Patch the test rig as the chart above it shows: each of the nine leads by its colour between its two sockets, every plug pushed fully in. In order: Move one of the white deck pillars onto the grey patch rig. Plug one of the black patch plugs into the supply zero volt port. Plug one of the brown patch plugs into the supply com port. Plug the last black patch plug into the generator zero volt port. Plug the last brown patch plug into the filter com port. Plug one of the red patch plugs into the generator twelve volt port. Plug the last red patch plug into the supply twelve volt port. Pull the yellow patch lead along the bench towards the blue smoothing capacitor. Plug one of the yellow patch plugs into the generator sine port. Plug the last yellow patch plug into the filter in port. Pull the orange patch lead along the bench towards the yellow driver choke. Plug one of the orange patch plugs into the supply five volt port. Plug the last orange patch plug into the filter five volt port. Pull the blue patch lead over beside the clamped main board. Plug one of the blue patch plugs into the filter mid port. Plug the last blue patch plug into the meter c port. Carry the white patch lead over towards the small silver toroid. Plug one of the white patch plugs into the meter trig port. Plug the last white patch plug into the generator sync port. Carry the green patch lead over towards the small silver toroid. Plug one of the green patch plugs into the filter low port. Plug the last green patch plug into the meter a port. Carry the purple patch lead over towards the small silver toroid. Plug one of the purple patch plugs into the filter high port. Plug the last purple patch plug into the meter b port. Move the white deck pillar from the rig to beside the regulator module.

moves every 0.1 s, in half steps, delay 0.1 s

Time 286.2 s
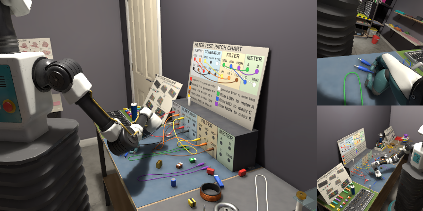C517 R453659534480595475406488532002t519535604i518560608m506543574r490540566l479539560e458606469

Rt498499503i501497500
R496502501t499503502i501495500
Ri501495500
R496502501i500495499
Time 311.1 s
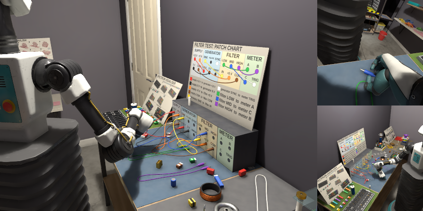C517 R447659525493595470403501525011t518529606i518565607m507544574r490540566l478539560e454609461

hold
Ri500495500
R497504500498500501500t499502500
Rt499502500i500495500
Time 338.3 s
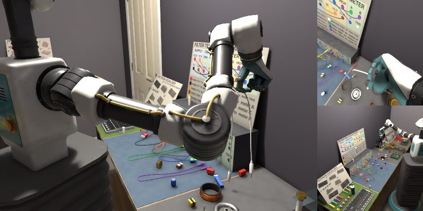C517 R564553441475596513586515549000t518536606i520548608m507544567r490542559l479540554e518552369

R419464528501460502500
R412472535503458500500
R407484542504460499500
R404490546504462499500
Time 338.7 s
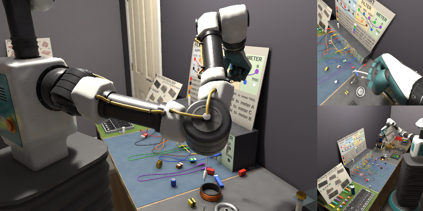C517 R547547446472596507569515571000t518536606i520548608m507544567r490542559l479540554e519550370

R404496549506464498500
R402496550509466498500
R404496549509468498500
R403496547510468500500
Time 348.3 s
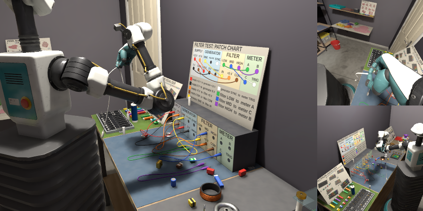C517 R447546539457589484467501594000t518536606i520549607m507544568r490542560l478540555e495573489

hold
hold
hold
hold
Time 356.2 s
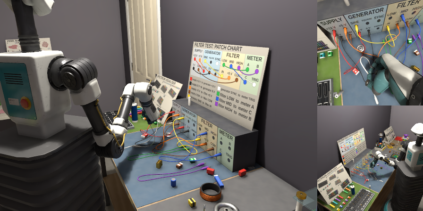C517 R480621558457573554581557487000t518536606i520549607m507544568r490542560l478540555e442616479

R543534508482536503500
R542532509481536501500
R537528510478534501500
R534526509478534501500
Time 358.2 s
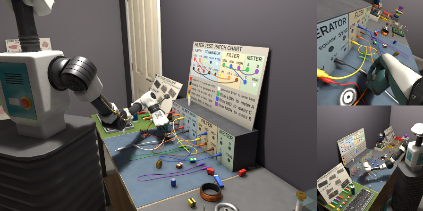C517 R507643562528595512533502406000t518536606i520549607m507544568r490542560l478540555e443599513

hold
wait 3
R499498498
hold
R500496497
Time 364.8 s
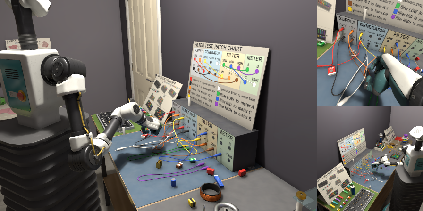C517 R484634543494592538597497523011t518529607i518566608m506544574r490540566l479539559e424613452

hold
hold
hold
hold
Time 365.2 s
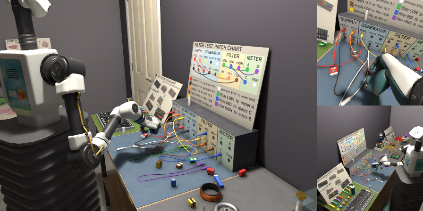C517 R483634545494592538597497523011t518529607i518566608m506544574r490540566l479539559e423614453

hold
R492502503497492500500
R485508506497484500500
R479514505497474500500
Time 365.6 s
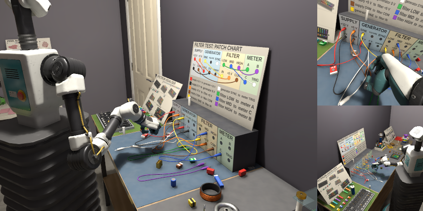C517 R483634544493593537596497526011t518529607i518566608m506544574r490540566l479539559e424613453

R475520503494468499500
R471526501494464499500
R470528503494464499500
R470526503494464499500
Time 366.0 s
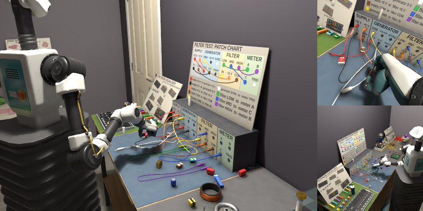C517 R477639544486594531588498547011t518529607i518566608m506544574r490540566l479539559e425611449

R472520503494464499500
R472516503496464501500
R474516502496466501500
R480522503497476500500
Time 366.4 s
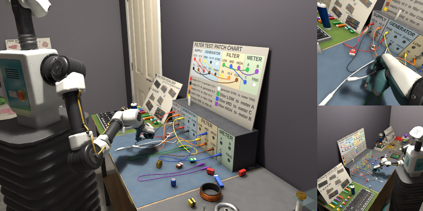C517 R472643544479595524574499567011t518529607i518566608m506544574r490540566l479539559e427609445

R487530502500484500500
R492522503500492500500
hold
hold
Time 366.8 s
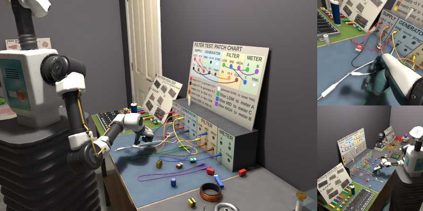C517 R470648544477595521567500574011t518529607i518566608m506544574r490540566l479539559e427609444

hold
R498508504498492501500
R496518508498484501500
R497528512500474500500
R494534515500470500500
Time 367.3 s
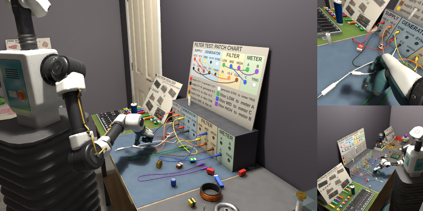C517 R469650544476595519563500578011t518529607i518566608m506544574r490540566l479539559e428609445

R492536513500478500500
R490532510500490500500
R489522508500492500500
R489512508500486500500
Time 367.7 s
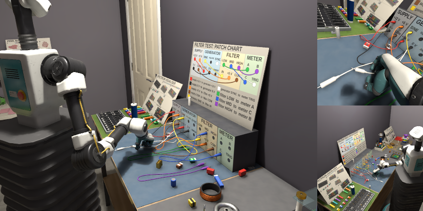C517 R468657546473595515551500586011t518529607i518566608m506544574r490540566l479539559e429610448

R487504510500478500500
R480500510500474500500
R476498511500482500500
R476498511500492500500
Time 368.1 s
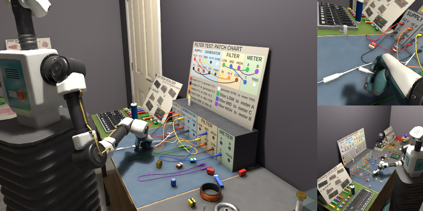C517 R465659548471595512539500592011t518529607i518566608m506544574r490540566l479539559e430611450

R480502510
R486504508
R494506505
hold
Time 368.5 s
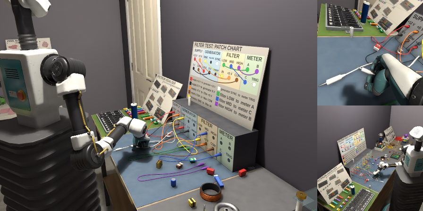C517 R461659549471595511536500593011t517529606i518566608m506544574r490540566l479539559e426613453

hold
Rt500505500i500495500
hold
hold
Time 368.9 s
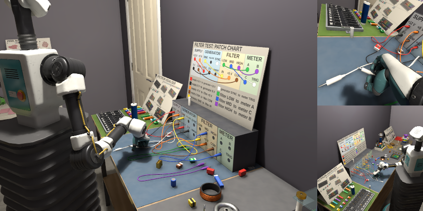C517 R461659549471595511536500593010t518529606i518565608m506544574r490540566l479539559e426613453

Ri501495500
hold
Ri501495500
Rt499502501i500495501
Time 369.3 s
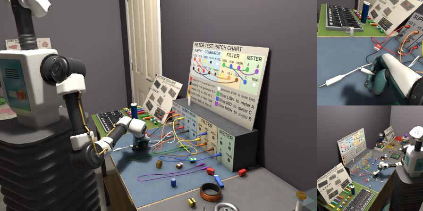C517 R461659550471595511536500593003t518534606i519559608m506544574r490540566l479539559e426613453

hold
Rt499500500i500499500
Rt500504499i500496498m500500499r500501498l500500499
Rt501506497i501494496m501500497r500500497l500500497
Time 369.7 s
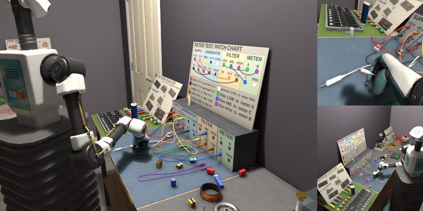C517 R461659550471595512536500593001t517534606i519557608m506544574r490540566l479539559e426613453

R499504498l501500497
Rm500500497r500500497
Rt500505499m500500497r500500497l501501498
Ri501496499m500500497l500501498
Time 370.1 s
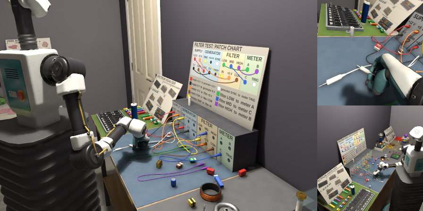C517 R461660549471595511536500593000t518537605i519554606m507543571r490540563l479539556e426613453

Rm500500497r500500497l500500498
Rt500505498m500500497l500500498
Ri500495498m500500497r500501497l500501498
R498502501498508501500
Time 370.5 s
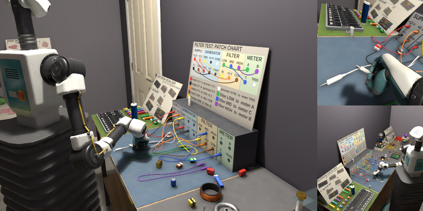C517 R461660549471595511536500593000t518537605i520554607m507544567r490540560l479540554e426613453

R498500501498520501500m500500497r500501498l500501498
R497498500500530500500
R497496500500534500500
R497494500500534500500t501506498m500501499r500501499
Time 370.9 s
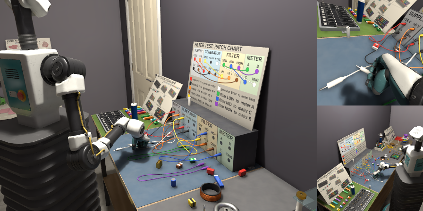C517 R461659549472595514546500589000t518537605i519553607m507544564r490541557l478541551e422614453

R498492501499534498500t501504499i501497499
R498488501499526498500t500502499i500498499m500501501r499502500
R500484503t500503499m500500502r499501501l500500501
R504484499500498500500m500500503r500500502l500499502
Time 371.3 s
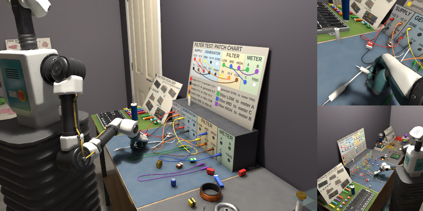C517 R461658549476595520564500577000t518537606i519554608m507545563r490542556l478541551e412615455

R515486496500486500500
R524490492500476500500m500500502
R526494491500472500500r500500501l501500501
R526496491500474500500
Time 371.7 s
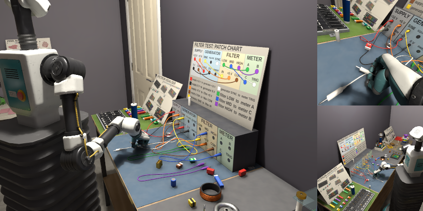C517 R464656548475595518559500581000t517537606i519554608m507544566r490542558l478540553e419614452

R524498492500476500500
R520500493500482500500
R514508495
R506512498
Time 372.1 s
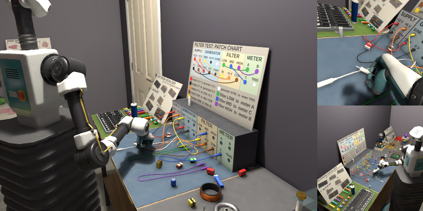C517 R469656546472595513545500590000t517537606i519554608m507544566r490542559l479541554e433609447

R503514500
R498510501
hold
hold
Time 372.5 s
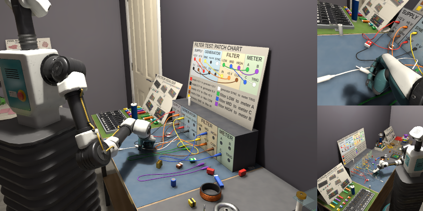C517 R470659545472595513544500590000t517537606i519554608m507544566r490542559l479541554e434609447

hold
Rm500500501
Rt500500499i500500499m500500502r500499502l500500502
Rt500495500i499507500r500500502
Rt500492500i499511500m500498505r500497504l501498504
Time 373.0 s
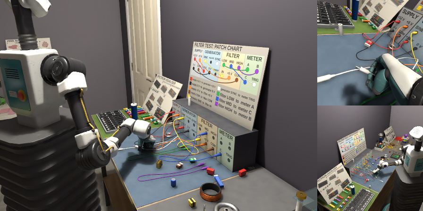C517 R470659545472595513544500590000t517537606i519554607m507544567r490541560l479540555e434609447

Rt500492501r500498504
Rt500496500m500499504l500499503
Rm499501503r500500502
hold
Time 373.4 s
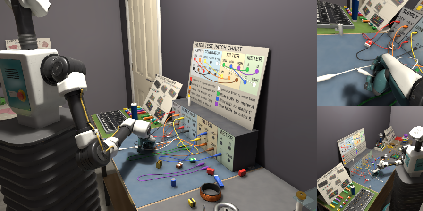C517 R470659545472595513544500590010t517529607i518565608m507542572r490539564l479539558e434609447

Rr500501501l500500501
hold
R500496503
R500494503
R500492503
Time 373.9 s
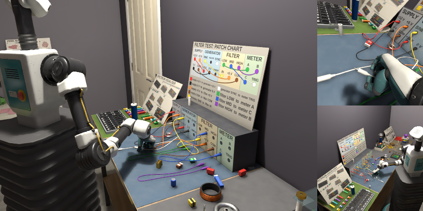C517 R470659545472595513544500590010t517529606i518565608m506543574r490540566l479539559e434609447

R498494501
hold
hold
hold
R488500501
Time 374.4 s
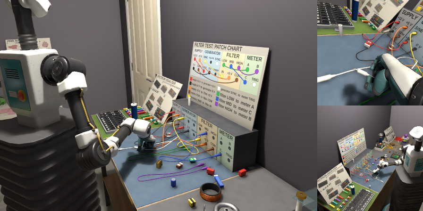C517 R470658545472595513544500590010t517529606i518565608m506543574r490540566l479539560e434608447

R479504498502498499500
R474504502
R478500507
R484502509
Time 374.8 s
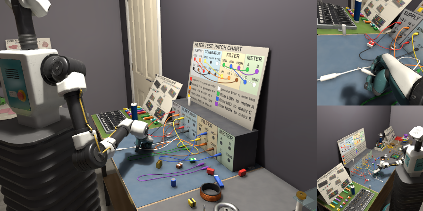C517 R466659545472595514543499590010t517529606i518565608m506543574r490540566l479539560e431609447

R490506507
R495506504
hold
Rt500499501
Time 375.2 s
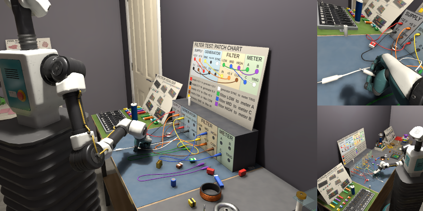C517 R465659546473595514543499590010t517529606i518565607m506543574r490540566l479539560e428611448

Ri499500501
hold
R497506502t500504500i500496501
hold
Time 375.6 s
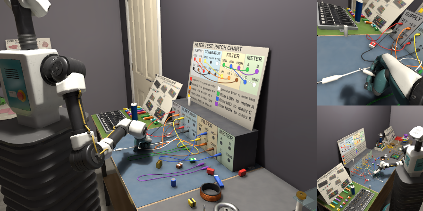C517 R465659546473595514543499590010t517529606i518565607m506543574r490540566l479539560e428611448

Ri500496501
R497508500t500503500i500500501
Ri500501500
Rt500499500i500500501
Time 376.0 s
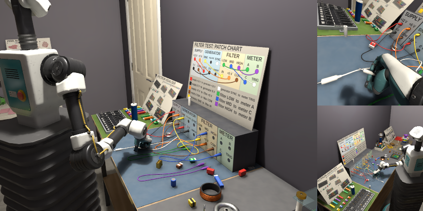C517 R465659547473595515543498590005t517533606i518563607m506543574r490540566l479539560e428611449

Rt500499500i500497500l500500499
Rt501501499i501494499m501500497r500500497l501500497
Rt501503498i501493498
R496506498t501504498m500500497r500500497l501501497
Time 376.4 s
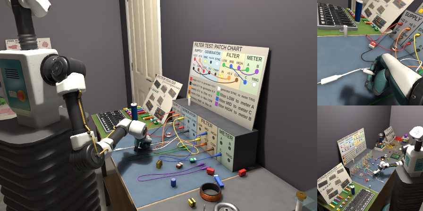C517 R465659547473595515543498590004t518534605i518561607m506543572r490540564l479539558e428611449

Ri500495499m500500497r500500497l501501497
Rt500503499m500500497
Rm500500497r500500497l500500498
Rt500503499i501495499m500500497r500500497l500500498
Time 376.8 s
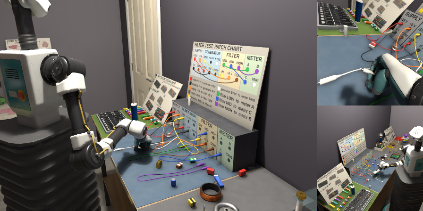C517 R465659547473595515543499590001t518536604i518559606m507543568r491540561l480540554e428611449

Rm500500497l500500498
Rt500504499m500500497r500501498l500501498
Rm500500497r499501498
Rm500501498
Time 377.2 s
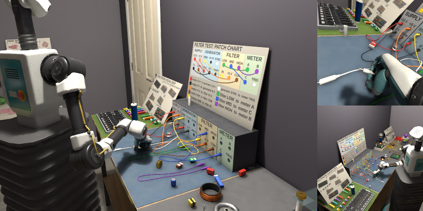C517 R465659547473595515543499590000t518536605i519558606m506543565r491541558l479540552e428611449

Rr499501499l500501499
Rm500501499
hold
Rr500502499
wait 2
R497496500
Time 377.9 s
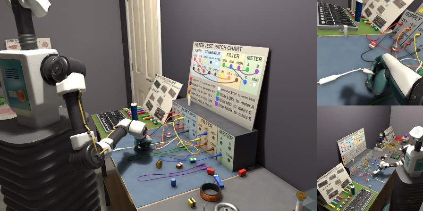C517 R465659547473595515543499590001t518536605i519559606m506545563r490543556l478542551e428611449

R498488501500498500500
R500478503
R500472503
R500472503
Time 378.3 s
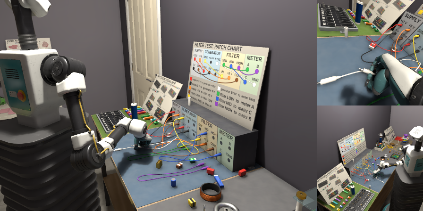C517 R465657547473595514542498591001t518536605i519558607m506545563r490543556l478542551e429610448

R498478501
R498486501
hold
hold
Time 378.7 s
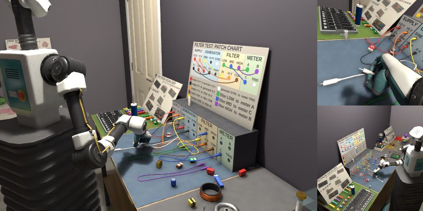C517 R465653546473595514542499591001t518536605i519558607m506545563r490543556l478542551e431609447

R507486500497514500500t500507497i501493497m500500501
R518472497496528501500t501513493i502487493r500500501l500500501
R527458493496544501500t502518490i503483490
R536452488498552501500t502518489
